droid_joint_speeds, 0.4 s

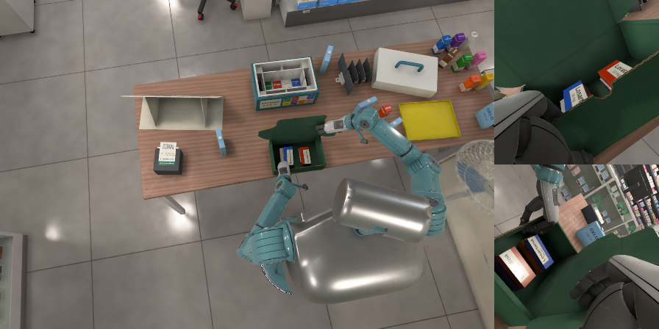R joints 43 35 -46 95 67 -63 -52, 501 -134 959, 31 -3 -95, 9 100 0, 49, tips 14 15 125, 21 78 126, 4 78 125. L joints 2 14 -41 101 -15 -54 53, 384 62 798, 8 -18 -98, -100 0 -8, 0, tips 15 -37 124, 22 -49 125, 4 -50 124. Torso joints 403. Base. Camera 4 325 2278, 29 -6 -96, -18 -98 0

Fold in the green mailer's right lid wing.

[-0.17, -0.06, -0.03, 0.37, -0.64, -0.02, 0.87, 0.50, 0.001, -0.001, -0.003, 0.000, 0.000, 0.000, 0.000, 0.000, 0.000, 0.00, 0.00, 0.00, 0.00, 0.00, 0.00, 0.00, 1.00, 0.000, 0.000, 0.000, 0.000, 0.000, 0.000, 0.000, 0.000, 0.000, 0.000, 0.000, 0.000, 0.000]
